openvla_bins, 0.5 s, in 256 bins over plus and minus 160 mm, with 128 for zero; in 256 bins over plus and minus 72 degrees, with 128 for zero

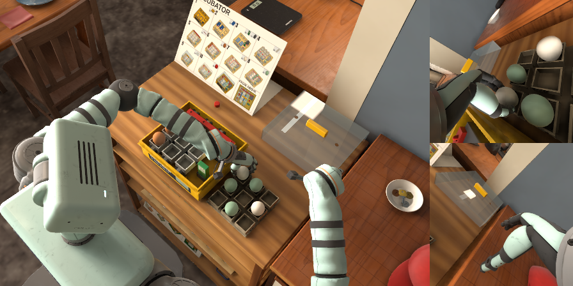R 300 123 1060, 0 55 84, 68 -61 40, 81, tips 12 -9 103, 18 87 105, 3 88 105. L 91 94 1261, 0 54 84, -98 17 -10, 35, tips 13 -15 104, 18 -63 105, 3 -62 105. Base. Camera 1999, 0 -55 -84

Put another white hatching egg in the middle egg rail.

128 128 128 128 128 128 255 128 128 128 128 128 128 128 128 128 102 81 80 127 131 132 64 128 127 128 128 128 128 128 128 128 128 128 128
